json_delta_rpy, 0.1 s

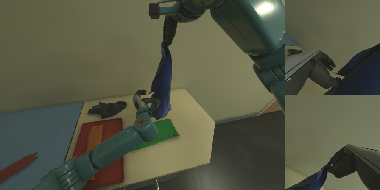R 541 -163 1292, 42 -6 -91, 90 -12 42, 0, tips 14 43 122, 21 55 125, 5 50 123. L 567 -108 1040, 72 -66 -21, -67 -74 0, 35, tips 15 -22 124, 21 -72 125, 4 -72 125. Base. Head -9 39. Camera 151 -13 1379, 77 -12 -63, -15 -99 0

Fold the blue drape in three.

{"left": {"position": {"x": 0.6, "y": -0.9, "z": 0.0}, "grip": 0.35, "thumb": {"thumb_x": 0.0, "thumb_y": -2.2, "thumb_z": 0.2}, "index": {"index_x": 0.2, "index_y": 1.6, "index_z": -0.1}, "middle": {"middle_x": 0.7, "middle_y": 2.7, "middle_z": 0.6}}}
